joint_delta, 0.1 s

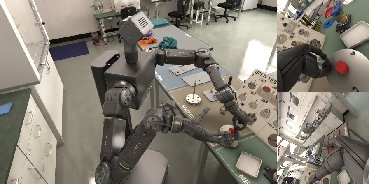R joints 15 53 19 142 48 -67 131, 476 -273 409, 69 73 5, 71 -65 -27, 81, tips 13 -10 103, 18 89 104, 3 90 105, -11 90 102, -24 88 86. L joints 87 24 -102 88 51 -61 73, 609 45 93, 1 0 -100, -100 9 -1, 6, tips 2 -26 104, 24 -52 105, 5 -38 58, -8 -35 51, -18 -34 47. Torso joints 746. Base. Camera 434 -729 852, -36 72 -60, 92 39 -8

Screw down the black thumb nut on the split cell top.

L500500500500500500500496t497499500i503502500m500500500r500500499l500500500 B500500500
